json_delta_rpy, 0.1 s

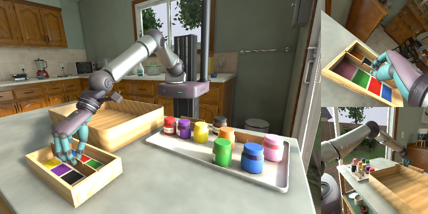R 832 114 47, 11 1 -99, 99 4 11, 0, tips 16 39 124, 23 53 125, 8 52 125, -10 43 56, -22 42 51. Base. Camera 1013 546 298, -78 -56 -27, -57 82 -5

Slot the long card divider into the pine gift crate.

{"arm": {"rotation": {"roll": 0.2, "pitch": -0.1, "yaw": 0.1}}}
